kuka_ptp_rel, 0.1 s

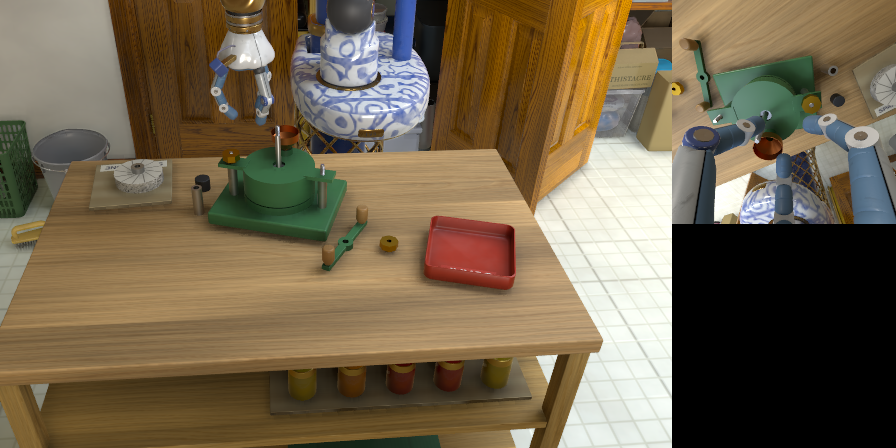R joints 16 28 -15 80 8 74 116, 513 -223 216, 0 1 -100, -85 -53 0, 46, tips 0 -31 146, 27 15 146, -27 15 146. Torso joints 523. Base. Camera 1601 -176 761, -80 8 -59, 8 100 2

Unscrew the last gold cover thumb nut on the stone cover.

PTP_REL {A1 0.34, A2 1.26, A3 -1.41, A4 1.54, A5 1.16, A6 -2.32, A7 4.34}
GRIP(46.1)
